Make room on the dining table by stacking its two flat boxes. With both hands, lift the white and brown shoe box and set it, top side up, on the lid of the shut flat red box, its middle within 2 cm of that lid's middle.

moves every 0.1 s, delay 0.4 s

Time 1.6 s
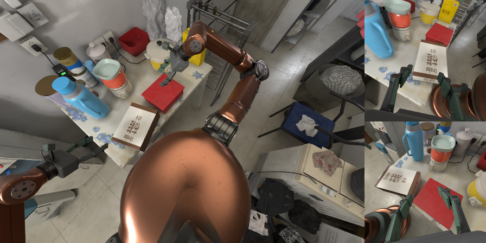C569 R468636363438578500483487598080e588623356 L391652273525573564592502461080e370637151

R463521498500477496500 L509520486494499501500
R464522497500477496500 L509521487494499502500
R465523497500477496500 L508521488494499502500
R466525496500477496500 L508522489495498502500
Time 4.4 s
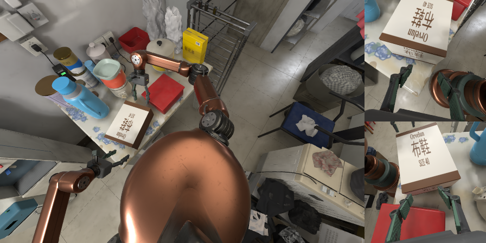C569 R425687358484586452405500532080e520641371 L401696265516586547595500467080e375647148

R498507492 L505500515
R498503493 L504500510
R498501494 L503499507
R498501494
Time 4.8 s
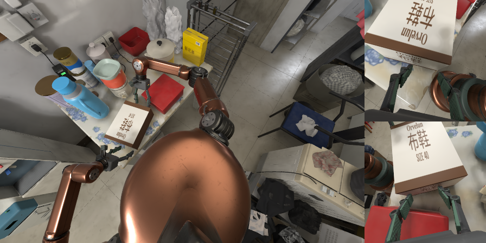C569 R425695356484586452405500533080e520645370 L404703272516586547595500468080e376655155

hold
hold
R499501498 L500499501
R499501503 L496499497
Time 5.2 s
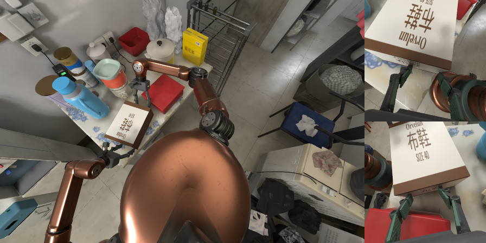C569 R424696355484587453406500533080e520646370 L405703275516587547595500468080e375657160

R493501509 L486499495
R486500513 L474499496
R480498512 L468500502
R478499507 L468500509
R481499501 L478499514
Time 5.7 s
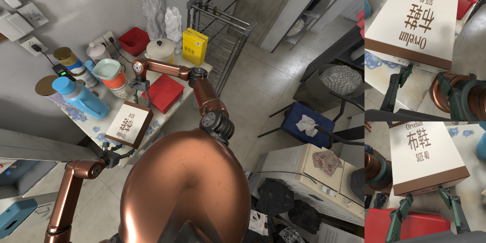C569 R424696355484587453405500533080e520646370 L405703275516587547595500468080e375656160

R486500495 L488499516
R492499493 L497500514
R496500493 L500500511
L502499507
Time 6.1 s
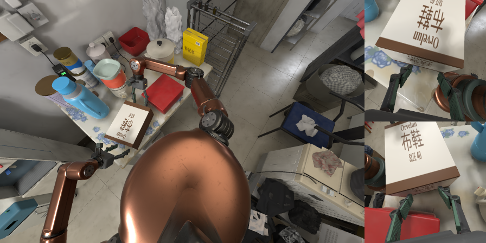C569 R420696359484586452405500532080e514645369 L397703274516587547595500468080e375654158

hold
R497500494
hold
hold
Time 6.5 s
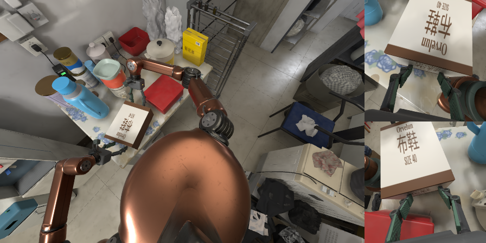C569 R415696358484587453405500533080e510645368 L392703279516587547595500468081e373655162

R498489494 L502489505
R498477495 L503477506
R500458496e499487504 L504458507
R502445497e499482506 L506444508
R507440499499501501500 L506438512502502499500
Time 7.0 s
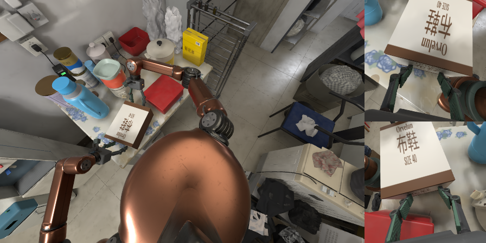C569 R415696358484587454405500533080e510645368 L392703279516587546595500468081e373655163

R511443502499503501500 L505440515502504499500
R513453503498504501500 L505451517502505499500
R512465502498504501500 L505463516502504499500
R508479499 L505478512502503499500
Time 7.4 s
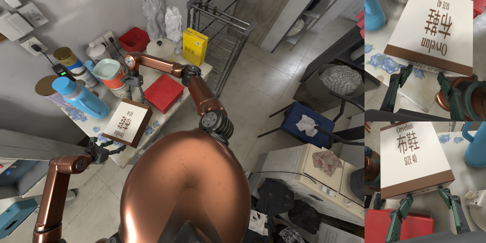C569 R416686358484587454406500533080e510641370 L393693280516587546595500468080e371650165

hold
hold
hold
hold
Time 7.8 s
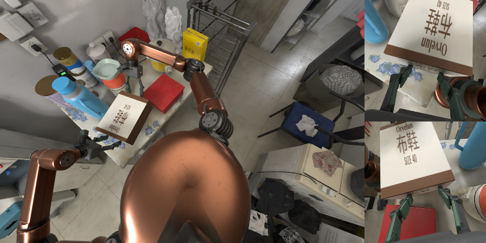C569 R420670361482587455407500537080e514634373 L393676283518588545593500464080e366643172

R509492502498502501500 L508490514502502499500
R521486511498504501500 L513484526502505499500
R536481523499507501500 L521480541502508499500
R546482530499509501500 L527481551502509500500
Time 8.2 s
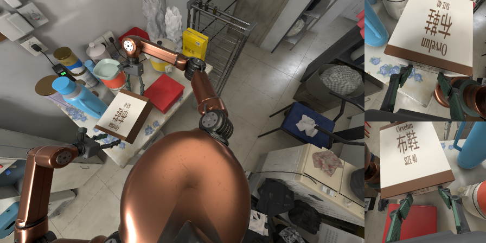C569 R421668362482587455407500538080e515633373 L394674284518588545593500462080e366642174

R551486534499510501500 L530484556502510499500
R552489536498510501500 L531487558503511499500
R553492536498510501500 L532490560503511499500
R553494536498510501500 L533493561503511499500e514500566
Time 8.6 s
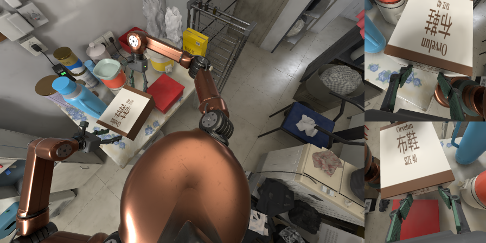C569 R429664367479587456410500543080e521631374 L397670292521588543590499457080e365641181

R554496536499511501500 L534494562502511499500e518499566
R553498536499511501500 L535496562502511499500
R553500536499511500500 L536497563503511499500
R553501536499510501500 L536499563503511499500
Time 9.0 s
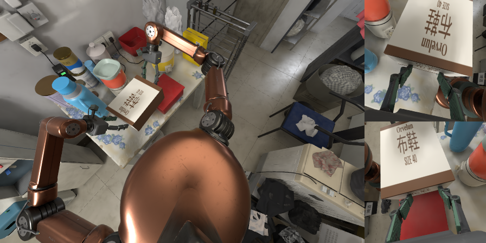C569 R444661379474587458415500552080e539627375 L405667308526588541585499448080e366640202

R552503535499510501500 L536502563503511499500
R550505534499510501500 L536504561503510500500
R544508529499509500500 L533507555503509500500
R536511524499508500500 L529509547503508500500
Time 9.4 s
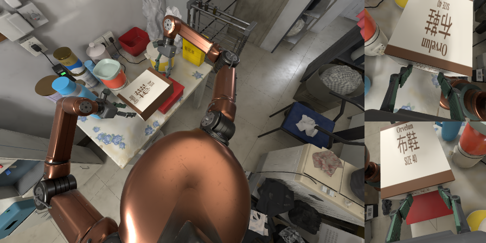C569 R463660393469587462422500563080e555623372 L414667327531588537578499437080e372638224

R525514517 L522512535
R515517511499503501500 L517515524503503499500
R506518504 L513516514
R501517499 L509515508
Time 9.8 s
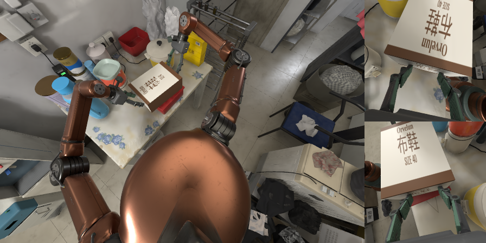C569 R482663407464587466432500573080e566619369 L425670348536588532569499427080e382635243

R498513496 L506511504
R497509495 L506507503
R496505495 L505504502
hold
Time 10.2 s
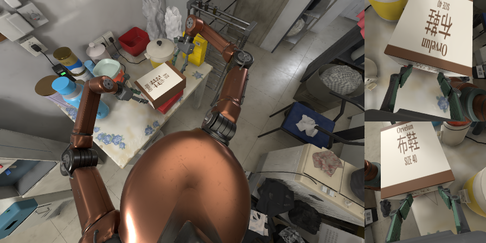C569 R489668412462587468434500576080e570619367 L429675355537588531566499425080e389635251

hold
R505500501 L497500494
R515495507499499500540 L490495484501500500540
R528481509500499500540 L486481473501500500540e481502478
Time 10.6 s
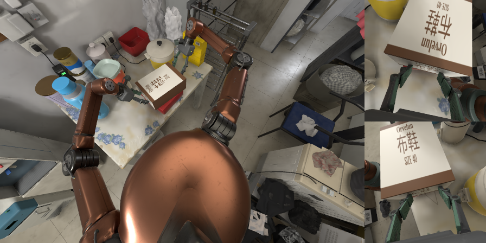C569 R489672413462587468435500576081e570621368 L430678356538587532566499425081e390636252

R535464507500500500540e515480493 L487465466500500500540
R535453499500500500540 L495454464500500500540
R532450492500500500540 L503451466500500500540
R526454489500500500535 L508453471500501500535
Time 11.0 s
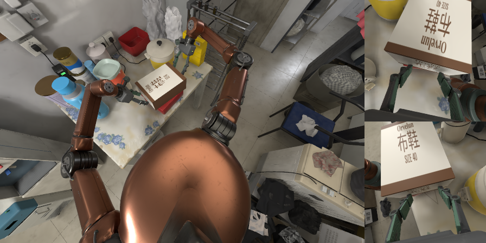C569 R492671414462587467434500575083e570621367 L428677353538587533566500425083e389637249

R522458487 L509458475
R517467488 L508467481
R512476490 L507476486
R507487494 L504487492499500499500
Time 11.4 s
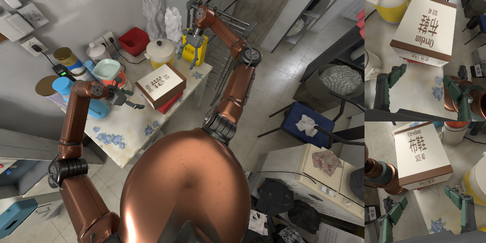C569 R503657414462587468435500576116e575613365 L426663343537587534566501425116e381635242

L502494496
hold
hold
hold
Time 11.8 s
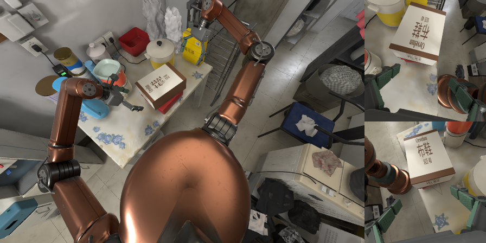C569 R508647411462587468435499576138e581603361 L429653337537587534566501424138e377630240

hold
hold
R500499499
hold
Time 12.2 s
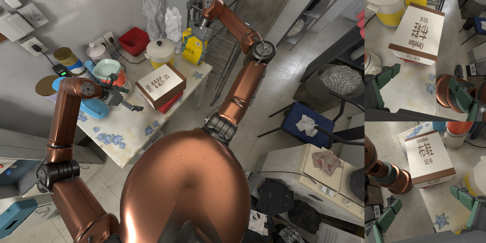C569 R509645410462587468435500576138e582602360 L429652336538586533566500424138e377629239

hold
hold
R500499499
hold
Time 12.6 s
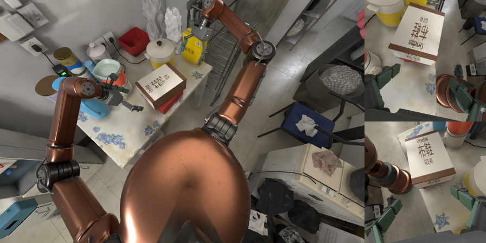C569 R509645410462587467435500576138e582602360 L429652336538586533565500424138e377629239

hold
hold
hold
hold
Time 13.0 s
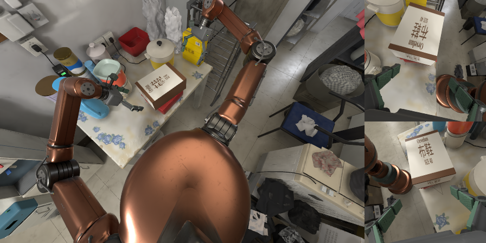C569 R509645410462587467435500576138e582602360 L429652336538586533565500424138e377629239

done
